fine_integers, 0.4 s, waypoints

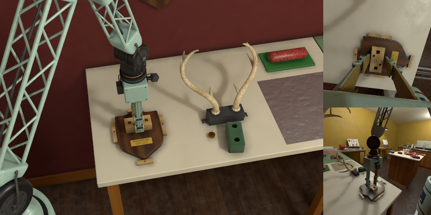R 535 260 59, 0 0 -100, -25 -97 0, 58. Camera 188 -734 1312, 27 60 -75, 90 -43 -2
53452,25960,5903,31144,-4037,5,5850

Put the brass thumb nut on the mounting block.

56435,24153,9880,31303,-2815,96,5847
